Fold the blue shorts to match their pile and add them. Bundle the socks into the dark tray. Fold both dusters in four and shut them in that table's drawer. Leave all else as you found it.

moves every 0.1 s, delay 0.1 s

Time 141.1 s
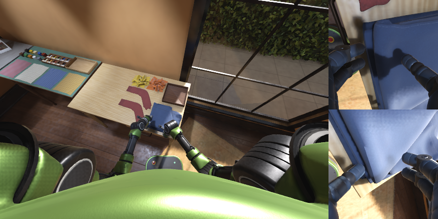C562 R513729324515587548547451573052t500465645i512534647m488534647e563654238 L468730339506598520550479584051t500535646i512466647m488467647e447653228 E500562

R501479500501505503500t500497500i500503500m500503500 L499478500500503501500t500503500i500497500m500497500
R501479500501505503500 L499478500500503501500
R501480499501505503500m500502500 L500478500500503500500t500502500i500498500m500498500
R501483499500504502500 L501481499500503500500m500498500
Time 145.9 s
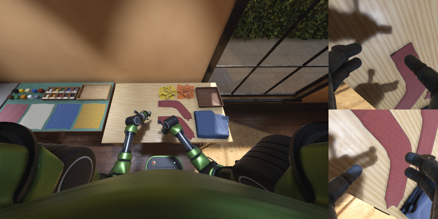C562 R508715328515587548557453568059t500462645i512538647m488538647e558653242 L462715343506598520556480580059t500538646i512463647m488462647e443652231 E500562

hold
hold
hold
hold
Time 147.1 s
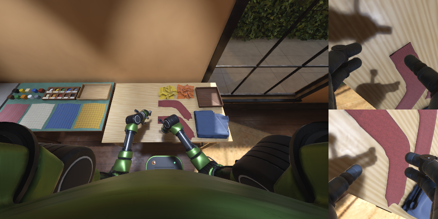C561 R510714331517587546563454563059t500462645i512538647m488538647e558653243 L463714346505598520559481578059t500538646i512463647m488462647e444652235 E500562

R519484518501522504500t500501500i500499500m500499500 L507492522499509503500
R520484518500522504500 L507491523500509503500
R520484517500522505500 L507491522500509503500t500499500i500501500m500501500
R520484516500522505500 L507490522500509503500
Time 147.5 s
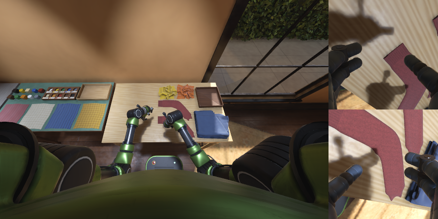C561 R517709337524588541579457545058t500462645i512537647m488537647e556653245 L465712353504598519568484572059t500538646i512463647m488463647e444653244 E500562

R520484515501522505500 L507489522500509503500
R520484514501522505500 L507488522500509503500
R520484513500522505500t500501500i500499500m500499500 L507488522500510503500t500499500m500501500
R520484513500521505500 L507487521501510503500
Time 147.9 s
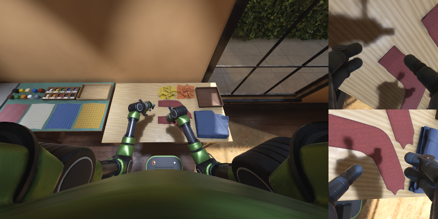C561 R524703342529589534590463522058t500462645i512537647m488537647e555653247 L467709361502598518575486564058t500538646i512463647m488463647e445653253 E500562

R520484512500521505500 L507486521501510503500i500501500
R520484511500521506500i500499500 L507486521501509503500
R520484511500521506500 L507485521500509503500t500499500
R520484511501521506500i500499500m500499500 L508484521500510502500m500501500
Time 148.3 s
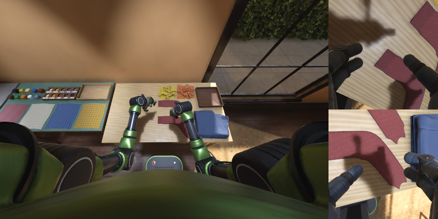C561 R530698347530592526595469498056t500463645i512536647m488536647e554653249 L470704369501598519583489555056t500537646i512464647m488464647e446652262 E500562

R520484510501521507500 L508483521501510502500
R520484509501521507500 L508482521501510502500
R521483509500521507500 L508482520501510503500t500498499i500501499
R521483509500520507500t500504500i500497500m500497500 L508481520501510503500t500499500m500501500
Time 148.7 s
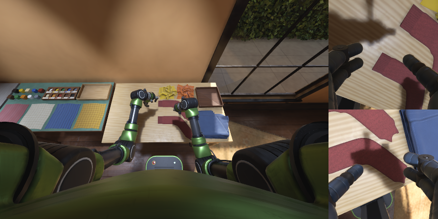C562 R537693350528594519594477474056t500463645i512536647m488536647e554653252 L472699376500598519589491545055t500537646i512464647m488464647e447650271 E500562

R520483509500520507500t500500501i500499500m500499500 L508480519501510502500
R520483508501520508500t500505499i500496499m500496499 L508479519501510502500i500501500
R520483507501520508500t500500501i500499500m500499500 L508479518501510502500t500499500
R520483507501520508500t500501500 L508478518501510503500m500501500
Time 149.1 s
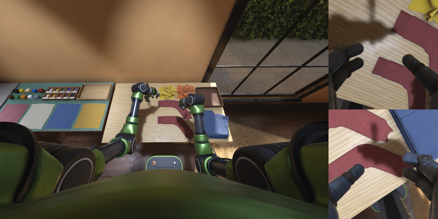C562 R544687354524596513587485452053t500465646i512534647m488534647e554653255 L475693383500598520594493533054t500536646i512465646m488465647e448647280 E500562

R520483507501520508500t500499500i500501500m500501500 L508478518501510502500
R520482507501519508500t500499500m500501500 L508477518501510502500
R520482506501519508500t500499500m500500501 L508477517501510502500m500501500
R520482506501519509500t500500501m500500501 L508476517501511502500
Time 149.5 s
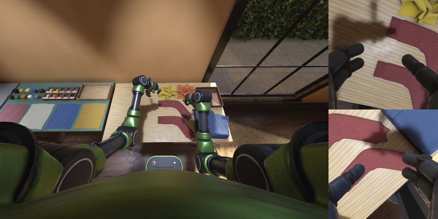C562 R551681356516598509574494433051t500465645i512534646m488534646e555652257 L478686390499598521598496522052t500535646i512466646m488465647e450643289 E500562

R520481506502519509500t500501500i500499500m500499500 L508475516501511502500t500499499
R519481505502519509500t500501500 L508474516502510502500t500499500i500501501
R519481505502518509500 L507474515502510502500i500501500
R516484504501515508500 L506478512501508502500
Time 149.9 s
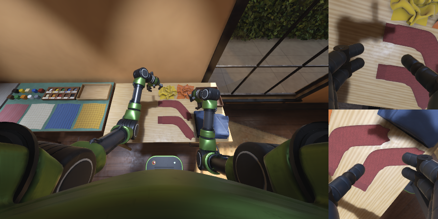C562 R558675359507599508557502418051t500466646i512533646m488533647e556652259 L481677396500597523600498509051t500534645i512466647m488466647e451638297 E500562

R513487503501512506500 L505482509501507501500
R507492501501507503500
L501494502
hold
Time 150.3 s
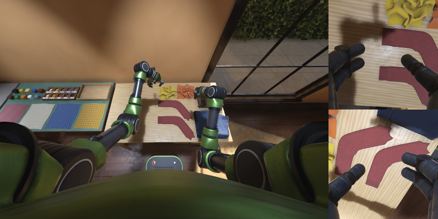C562 R562671360500600508543508410050t500466646i512533646m488533647e557652261 L482671400500597524600500501050t500534646i512467646m488466647e452635302 E500562

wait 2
R500499499
hold
L499499499
R499498499 L498499498
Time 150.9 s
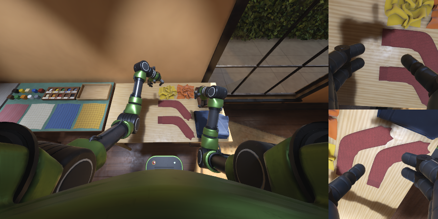C562 R562671360500600509542508410050t500466646i512533646m488533647e557652261 L483671400500597524600500500050t500534646i512467646m488466647e453634302 E500562

hold
hold
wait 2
R499502499 L500502499
R499507499e500508502 L500507499e500506503
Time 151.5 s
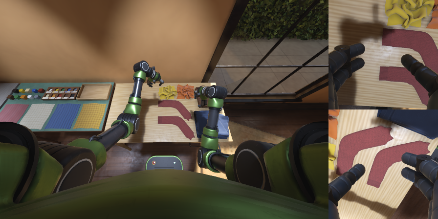C562 R562670360500600509542508410050t500466646i512533646m488533647e557652261 L482671400500597524600500500050t500534646i512467646m488466647e452634302 E500562

R500514499e500515502 L499514499e500513503
R500521499e500522502 L499521499e500521502
R500526499e500525501 L499526499e500523502
R499530499e500526500 L500530499e500525501
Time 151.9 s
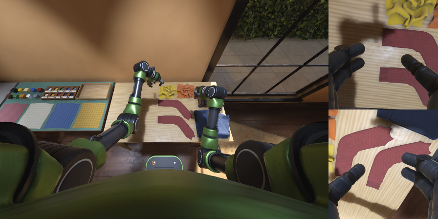C562 R562671360500600509542508410050t500466646i512533646m488533647e557652261 L482671400500597524600500500050t500534646i512467646m488466647e452634302 E500562

R499530499e500526499 L500530499e500525501
R500526499e500526501 L500526498e500524502
R500524498e500525502 L500524498e500524502
R500524498e500525502 L499524498e500524502
